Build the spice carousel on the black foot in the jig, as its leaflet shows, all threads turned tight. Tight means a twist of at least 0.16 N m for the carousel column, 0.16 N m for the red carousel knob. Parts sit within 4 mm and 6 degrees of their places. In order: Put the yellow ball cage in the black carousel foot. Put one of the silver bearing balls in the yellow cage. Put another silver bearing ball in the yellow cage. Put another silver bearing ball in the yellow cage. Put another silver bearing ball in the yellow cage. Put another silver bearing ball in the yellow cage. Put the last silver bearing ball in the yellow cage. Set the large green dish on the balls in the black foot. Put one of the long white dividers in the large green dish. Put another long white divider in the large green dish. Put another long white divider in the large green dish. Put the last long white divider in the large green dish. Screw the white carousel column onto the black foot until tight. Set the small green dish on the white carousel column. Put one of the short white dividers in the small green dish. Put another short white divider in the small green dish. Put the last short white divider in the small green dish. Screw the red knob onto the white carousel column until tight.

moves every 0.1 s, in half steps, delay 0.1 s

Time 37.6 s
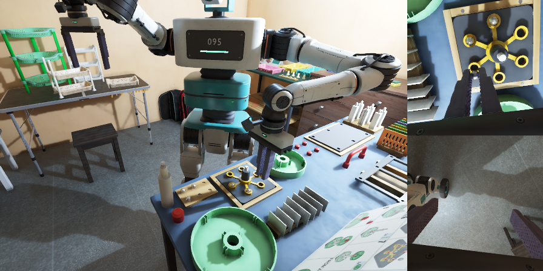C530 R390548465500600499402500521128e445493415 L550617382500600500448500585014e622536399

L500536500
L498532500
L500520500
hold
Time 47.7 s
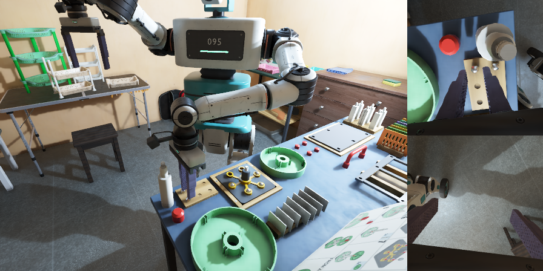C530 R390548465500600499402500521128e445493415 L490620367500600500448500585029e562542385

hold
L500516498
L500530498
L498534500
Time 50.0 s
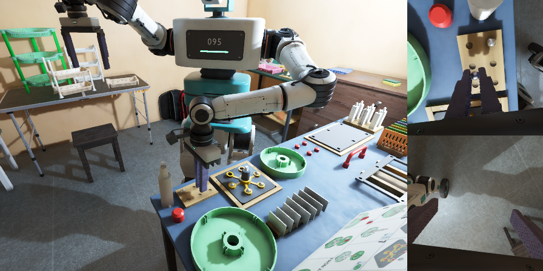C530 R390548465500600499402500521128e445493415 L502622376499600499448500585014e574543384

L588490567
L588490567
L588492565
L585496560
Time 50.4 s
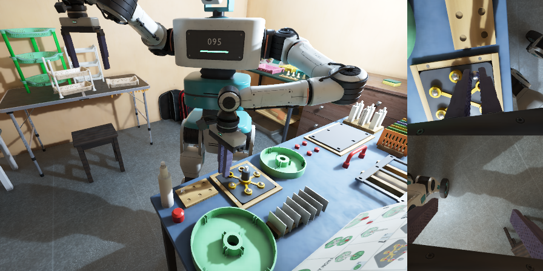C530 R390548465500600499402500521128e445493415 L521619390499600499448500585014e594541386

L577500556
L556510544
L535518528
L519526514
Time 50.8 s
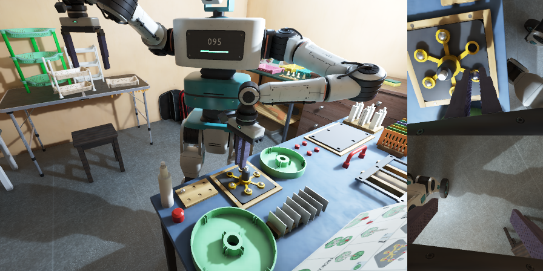C530 R390548465500600499402500521128e445493415 L536620401499600500448500585014e609541391

L508530505
L502520500
hold
hold
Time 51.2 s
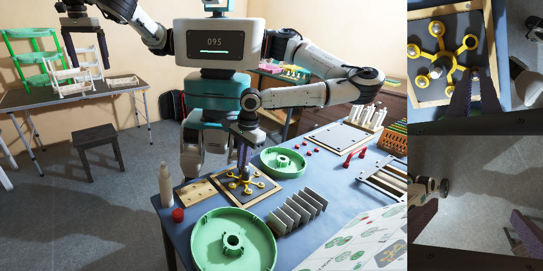C530 R390548465500600499402500521128e445493415 L537625402500600500448500585014e611544393

L500502500500500500514
hold
hold
hold
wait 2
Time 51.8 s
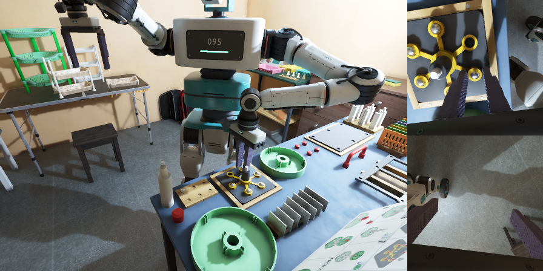C530 R390548465500600499402500521128e445493415 L537625402500600500448500585028e611544393

hold
hold
L496482498e497484494
L488466495
L467470485
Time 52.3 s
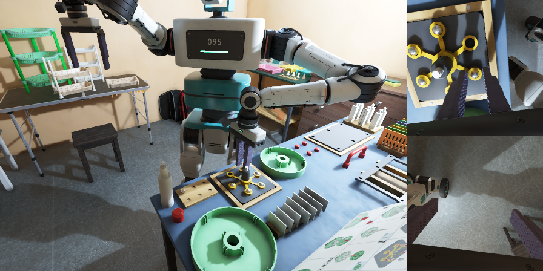C530 R390548465500600499402500521128e445493415 L537622402500600500448500585028e610543392

L444482472
L425492463
L412498455
L408500453
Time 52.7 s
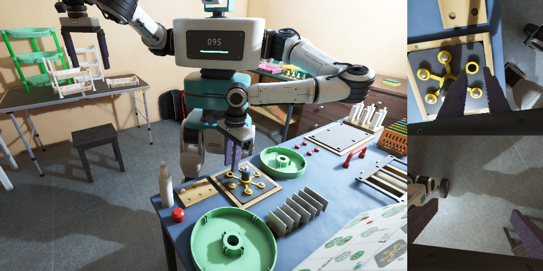C530 R390548465500600499402500521128e445493415 L523619395500600500448500585028e600541387

L408502453
L406504453
L406504453
L410502455
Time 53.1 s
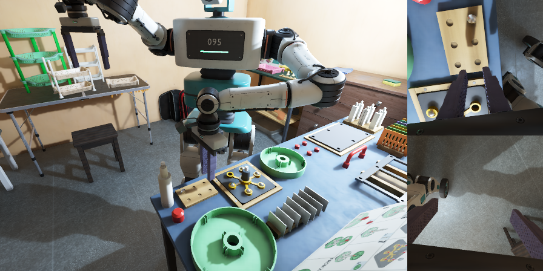C530 R390548465499600499402500521128e445493415 L503619385501600501448500585028e580542384

L416502458
L435502466
L456502476
L477502488
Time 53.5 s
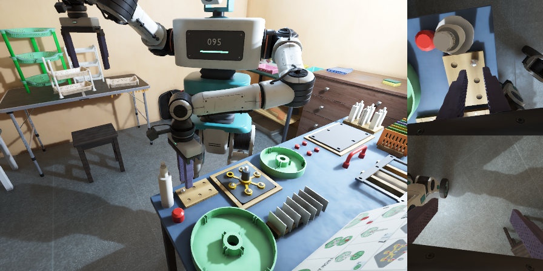C530 R390548465500600499402500521128e445493415 L487620377501600501448500585028e561543385

hold
hold
hold
hold
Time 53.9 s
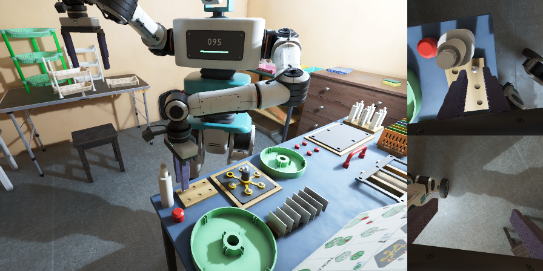C530 R390548465500600499402500521128e445493415 L485620376500600500448500585028e559543386

L500516498
L500530496
L500534498
L500530500
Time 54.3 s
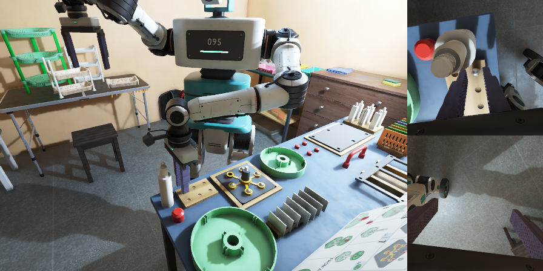C530 R390548465500600499402500521128e445493415 L485624375500600500448500585028e558544386

L500520502
L500506500
hold
L500500498500500500480
hold
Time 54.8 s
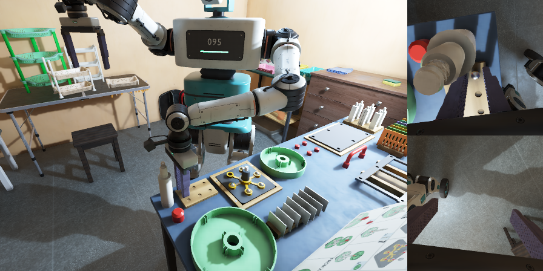C530 R390548465500600499402500521128e445493415 L485628376500600500448500585028e558547387

hold
hold
hold
hold
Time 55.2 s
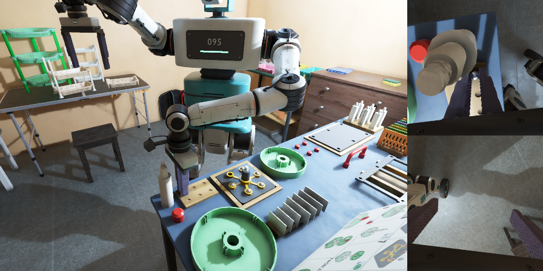C530 R390548465500600499402500521128e445493415 L485628375500600500448500585014e558547387

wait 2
L502486502
L506474505500502500500
L523476510500508500500
L542486520500516500500
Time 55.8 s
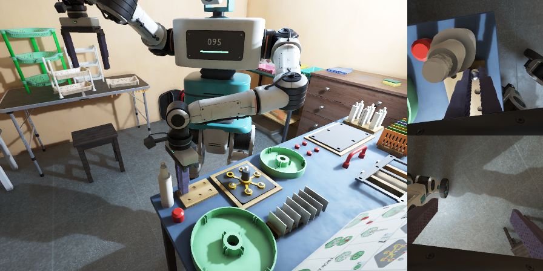C530 R390548465500600499402500521128e445493415 L485625376500600500449500586014e559545386

L563492530500524500500
L581494538500530500500
L588494541502532498500
L590494543502532498500
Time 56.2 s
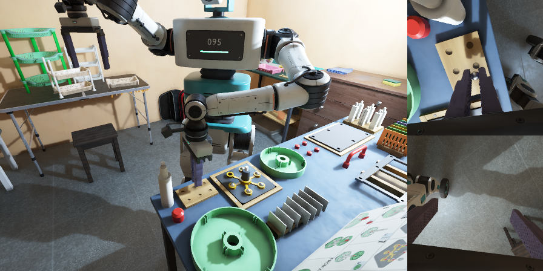C530 R390548465500600499402500521128e445493415 L498622382499600499464501593014e574543384

L588494543502532498500
L584496540502532498500
L571502533502528498500
L552506525502520498500e543490510
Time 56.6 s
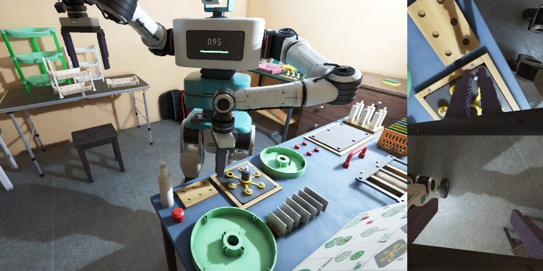C530 R390548465500600499402500521128e445493415 L518621391499600499488501599014e592541385

L529516515500510498500
L512524505500504498500
L504518500
L500506500
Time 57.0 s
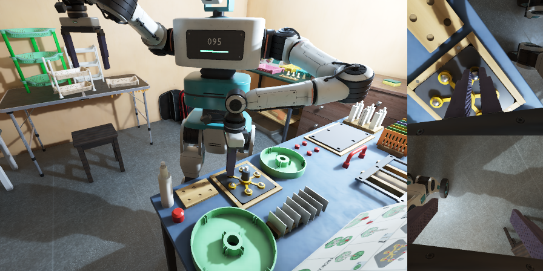C530 R390548465500600499402500521128e445493415 L525624395500600500497500600014e598541387

hold
hold
L500502500500500500514
hold
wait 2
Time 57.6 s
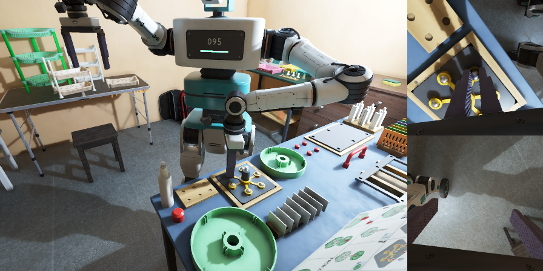C530 R390548465500600499402500521128e445493415 L525625395500600500498500600022e598541387

hold
hold
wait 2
L498484496
L499470490500500500540
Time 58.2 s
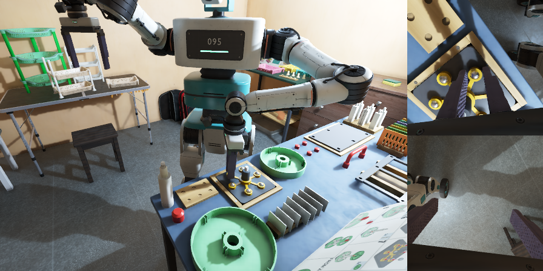C530 R390548465500600499402500521128e445493415 L525625395500600500498500600028e598542387

L499472470
L495482445
L493490423500502500500
L493494411
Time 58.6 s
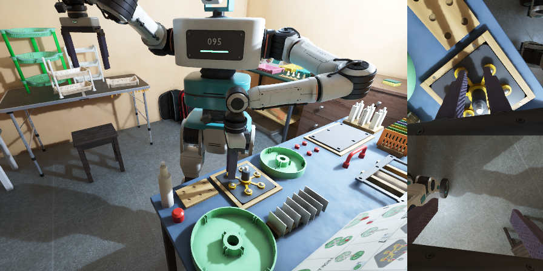C530 R390548465500600499402500521128e445493415 L524619386500600500498500600041e599538387

L491492403500502500500
L492492401
L493492403498502502500
L493492403498502502500
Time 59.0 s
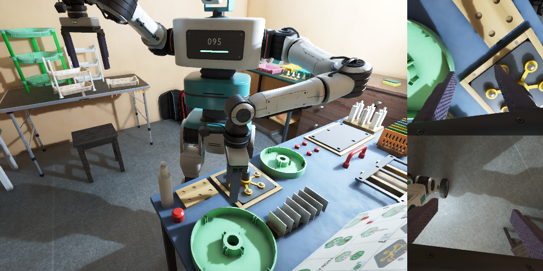C530 R390548465500600499402500521128e445493415 L523618365500600501499499600068e594537385

L491494403498502500500
L491494405498502500500
L493494407498502500500
L494494413498502500500
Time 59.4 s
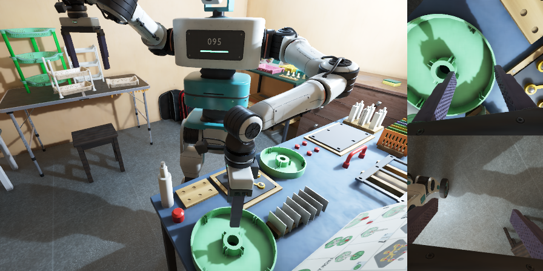C530 R390548465500600499402500521128e445493415 L521616343500600501501499600068e585536383

L494496433
L495496453
L498498476
hold
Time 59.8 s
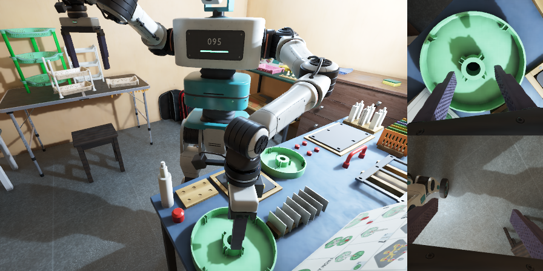C530 R390548465500600499402500521128e445493415 L520615330500600501502499600068e573536383

hold
hold
L500512498
L500526498
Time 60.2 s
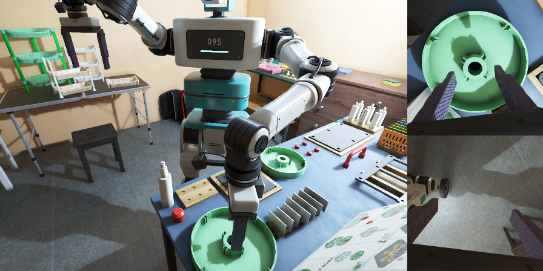C530 R390548465500600499402500521128e445493415 L520615330500600500502500600068e573536383

L500540500
L500546500
L498540500
L500530500
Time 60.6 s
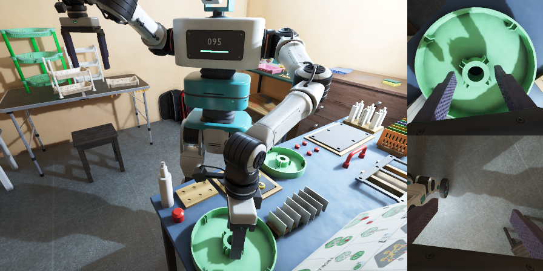C530 R390548465500600499402500521128e445493415 L520624330500600500502500600068e570540383

L500516500
hold
hold
L500500500498500500469
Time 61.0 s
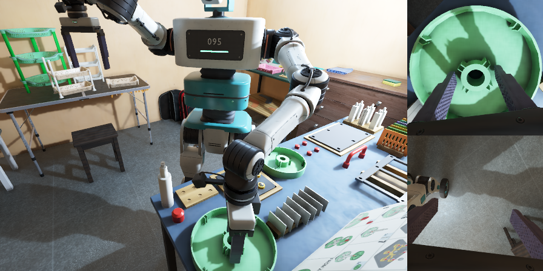C530 R390548465500600499402500521128e445493415 L520627330500600500502500600068e569542384

hold
hold
hold
hold
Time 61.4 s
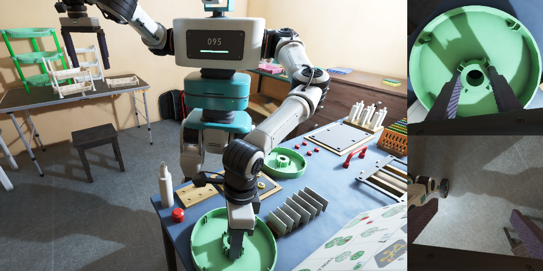C530 R390548465500600499402500521128e445493415 L520627330500600499502501600046e570542384

hold
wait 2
L500482500
L500462502
L505436513502502500500
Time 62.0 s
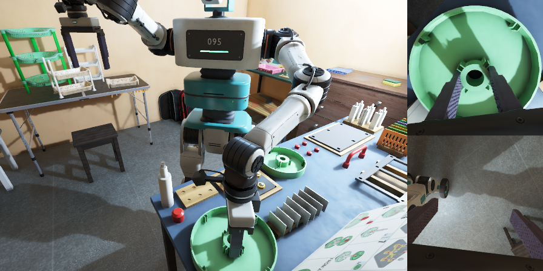C530 R390548465500600500402500521128e445493415 L520625330500600499502501600046e570542384

L509422527502504500500
L517426550500506500500
L523442573500508500500
L526462587502508500500
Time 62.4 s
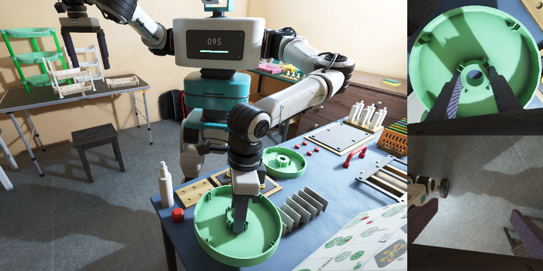C530 R390548465500600499402500521128e445493415 L523610338500600498506502600046e581534383

L527476595504510500500e571482513
L529486597504510500500e563482514
L531492597502510498500e561492518
L531498599502510498500e554502519
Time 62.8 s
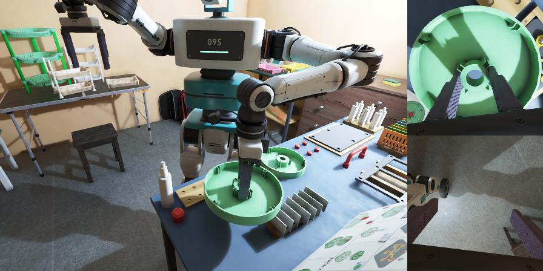C530 R390548465500600500402500521128e445493415 L529605358500600499513502599046e598530385

L529500597502510500500e546498519
L529504593504510500500
L526506587504510498500
L521506570502506498500
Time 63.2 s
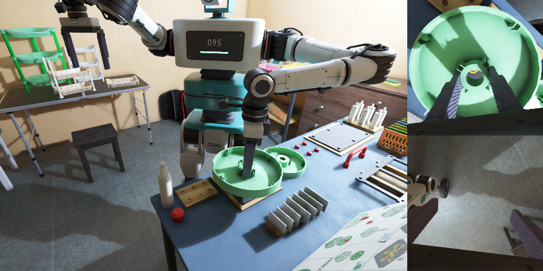C530 R390548465500600499402500521128e445493415 L536605379500600499520501598046e609529390

L513504548502504500500
L506500525
hold
L500500500
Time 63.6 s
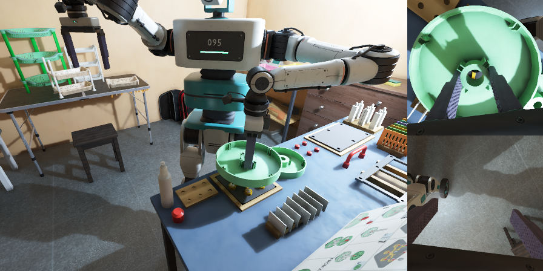C530 R390548465500600499402500521128e445493415 L538606388500600500523500597046e613530392

hold
L500502500
L500512500
L500524500
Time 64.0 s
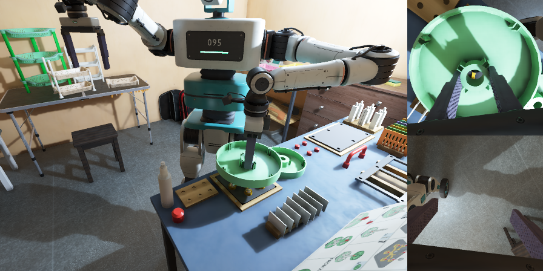C530 R390548465500600499402500521128e445493415 L538607388500600500523500597046e613530392

L500534500
L500540500
L500538500
L500534500
